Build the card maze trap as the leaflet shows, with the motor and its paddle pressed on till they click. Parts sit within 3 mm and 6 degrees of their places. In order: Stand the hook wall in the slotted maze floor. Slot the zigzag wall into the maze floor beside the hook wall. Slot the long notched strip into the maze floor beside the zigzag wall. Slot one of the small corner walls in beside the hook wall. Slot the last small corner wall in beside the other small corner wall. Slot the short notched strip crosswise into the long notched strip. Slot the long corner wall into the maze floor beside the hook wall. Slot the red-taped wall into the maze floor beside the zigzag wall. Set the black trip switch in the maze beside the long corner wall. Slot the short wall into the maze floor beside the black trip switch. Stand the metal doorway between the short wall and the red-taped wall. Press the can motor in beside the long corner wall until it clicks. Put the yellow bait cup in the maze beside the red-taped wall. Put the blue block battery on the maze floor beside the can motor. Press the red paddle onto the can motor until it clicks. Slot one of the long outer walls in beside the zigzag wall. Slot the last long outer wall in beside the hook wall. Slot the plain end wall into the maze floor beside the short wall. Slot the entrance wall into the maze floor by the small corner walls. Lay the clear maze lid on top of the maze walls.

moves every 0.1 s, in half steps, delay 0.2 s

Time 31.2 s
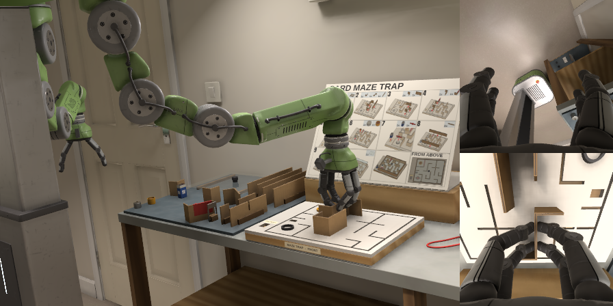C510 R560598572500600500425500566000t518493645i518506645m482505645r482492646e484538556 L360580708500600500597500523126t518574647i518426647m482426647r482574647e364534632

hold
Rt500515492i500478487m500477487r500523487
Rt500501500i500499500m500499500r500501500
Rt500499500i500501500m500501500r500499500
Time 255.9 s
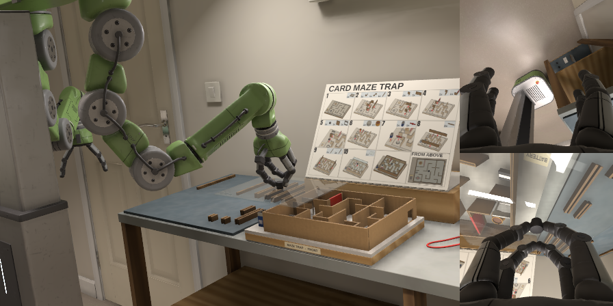C510 R533583588519590539411499546015t519485646i518517646m482505646r482494646e451557550 L360585708500600500597500524126t518574647i518426647m482426647r482574647e364543634

R572500403
R559502421
R540508447
R523510465
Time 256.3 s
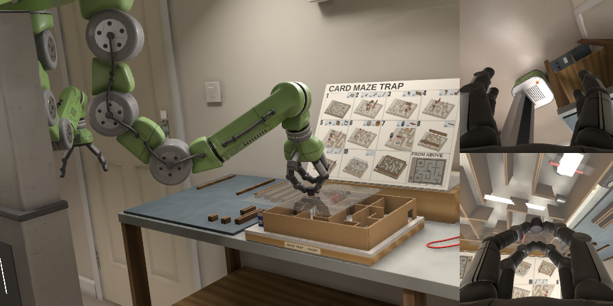C510 R547584570519590539411499546015t519485646i518517646m482505646r482494646e464554546 L360585708500600500597500524126t518574647i518426647m482426647r482574647e364543634

R510506483
hold
hold
hold
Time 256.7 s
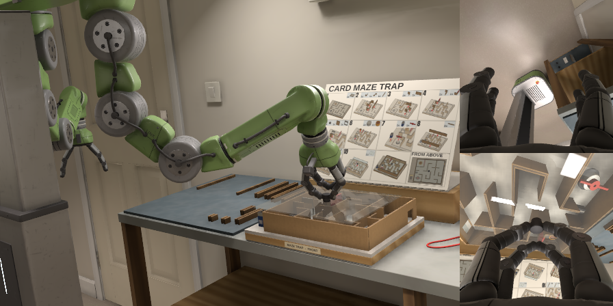C510 R552586564519590538411500546015t519485646i518517646m482505646r482494646e466554545 L360585708500600500597500524126t518574647i518426647m482426647r482574647e364543634

hold
hold
hold
R496498500
